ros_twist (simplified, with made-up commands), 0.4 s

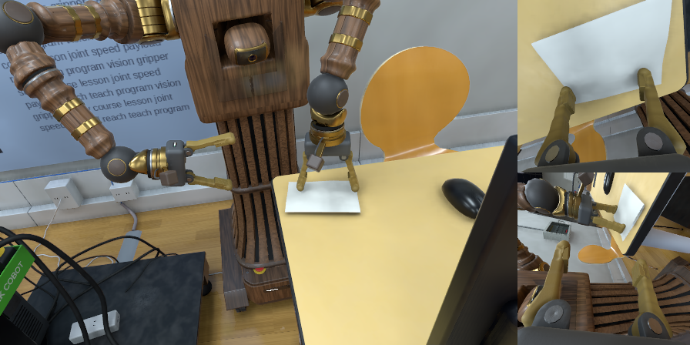R 411 -93 835, -4 97 -23, 1 -23 -97, 100. L 443 110 754, 0 0 -100, -31 -95 0, 100. Camera 964 -57 1207, -80 4 -60, 14 98 -13

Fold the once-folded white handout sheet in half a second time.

right_twist: {linear: {x: 0.000, y: 0.000, z: 0.000}, angular: {x: 0.00, y: 0.00, z: 0.00}}
right_gripper: {position: 0.100}
left_twist: {linear: {x: 0.009, y: 0.004, z: 0.108}, angular: {x: 0.00, y: 0.00, z: 0.00}}
left_gripper: {position: 0.100}
